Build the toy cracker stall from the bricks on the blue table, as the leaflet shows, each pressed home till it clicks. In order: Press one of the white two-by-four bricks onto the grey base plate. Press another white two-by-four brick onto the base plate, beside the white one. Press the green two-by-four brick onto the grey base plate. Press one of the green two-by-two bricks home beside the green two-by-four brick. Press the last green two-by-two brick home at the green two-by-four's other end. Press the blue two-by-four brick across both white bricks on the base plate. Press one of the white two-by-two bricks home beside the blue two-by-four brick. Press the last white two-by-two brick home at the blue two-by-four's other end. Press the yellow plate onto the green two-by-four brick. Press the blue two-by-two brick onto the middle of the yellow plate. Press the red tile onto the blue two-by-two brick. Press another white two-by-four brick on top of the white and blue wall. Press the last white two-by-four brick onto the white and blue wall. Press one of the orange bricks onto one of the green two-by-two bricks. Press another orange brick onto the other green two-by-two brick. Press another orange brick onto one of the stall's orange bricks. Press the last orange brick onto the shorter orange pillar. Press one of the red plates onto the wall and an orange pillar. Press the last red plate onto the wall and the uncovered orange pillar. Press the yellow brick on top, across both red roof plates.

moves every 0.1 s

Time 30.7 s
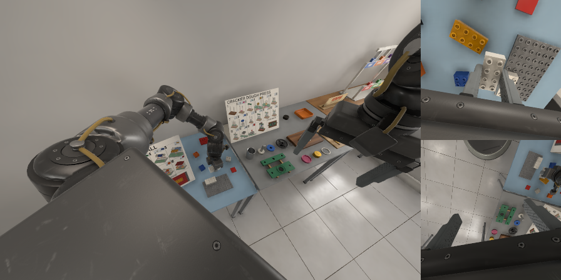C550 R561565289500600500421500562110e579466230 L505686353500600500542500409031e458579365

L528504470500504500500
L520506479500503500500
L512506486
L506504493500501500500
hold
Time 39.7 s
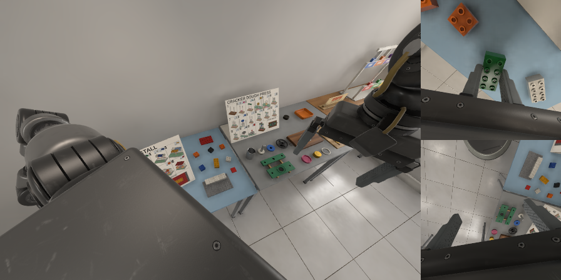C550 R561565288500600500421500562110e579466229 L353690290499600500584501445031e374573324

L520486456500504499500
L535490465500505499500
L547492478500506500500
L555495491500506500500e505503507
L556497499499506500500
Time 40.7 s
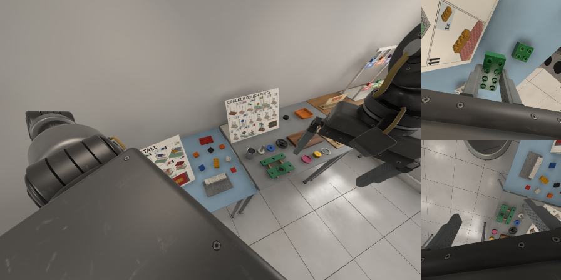C550 R561565289500600500421500562110e579466230 L401686283500600500571500430031e377576328

L551506525500506500500
L552506524500506500500
L551505523499505500500
L551504524499505500500
L551502524500505500500e530517523
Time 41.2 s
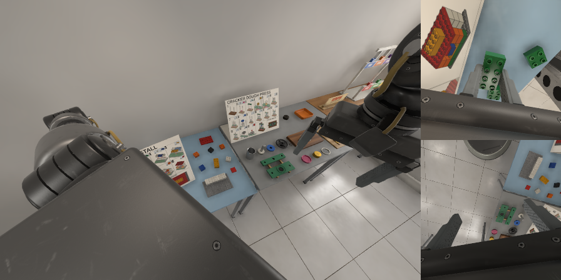C550 R561565289500600500421500562110e579466230 L427688296500600500563500423031e385581335

L551502522500505500500
L552501521500506500500
L552500520499506501500
L552499518499505501500
L553499518500505501500
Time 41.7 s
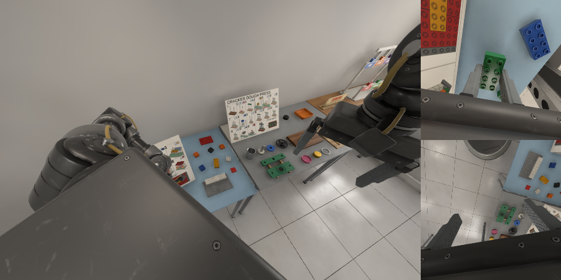C550 R561566288500600500421500562110e579466230 L455689308501600500555499417031e409593348

L553499516500506501500
L554499514500506501500e568510518
L554499514500505501500
L554499514500505501500
L555498515500505501500
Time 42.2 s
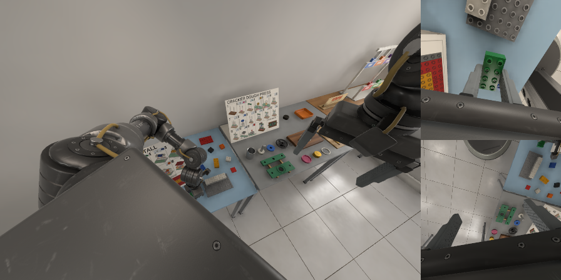C550 R561565288500600500421500562110e579466230 L483688316500600500547500412031e441597357

L554499515500506500500
L553500514500506500500
L547504512500505500500
L540508511500504500500
L527511508
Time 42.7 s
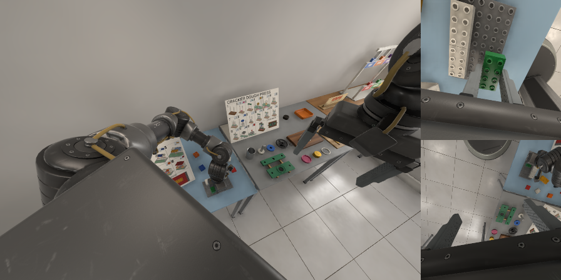C550 R561565288500600500421500562110e579466230 L507689323499600500539500408031e463597357

L515512504500501499500
L505508501
hold
L500500500
hold
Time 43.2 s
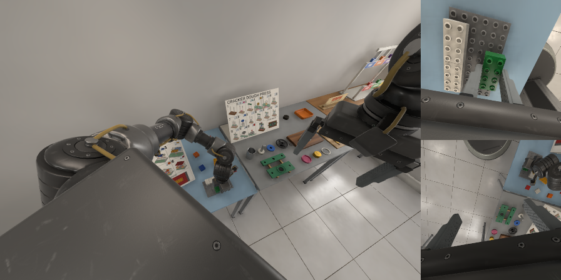C550 R561565288500600500421500562110e579466230 L513693325500600500537500407031e466599355

hold
L499503501
L499507501501500500500
L499507500
L499505499
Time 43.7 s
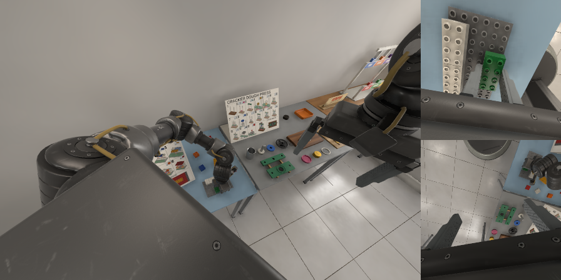C550 R561565288500600500421500562110e579466230 L513695325500600501537501407031e466600355

L500503500
L500503500
L500506500
L500509500
L500511500
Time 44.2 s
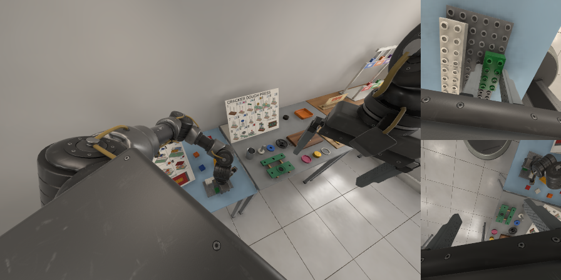C550 R561565289500600500421500562110e580466230 L513696326500600501537501407031e466601355

L500511500
L500505500
L499500500
hold
L500499500
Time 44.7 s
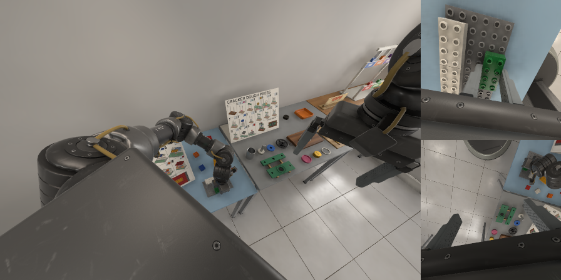C550 R561565288500600500421500562110e579466229 L513696325500600501537501407031e465601354

hold
hold
hold
L500500500500500500513
hold
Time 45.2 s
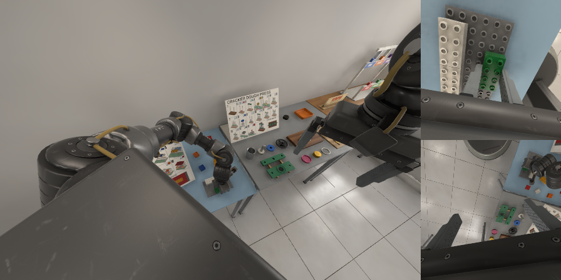C550 R561565288500600500421500562110e579466230 L513696325500600501537500407031e466601354

hold
hold
hold
hold
L500499500
L498492499
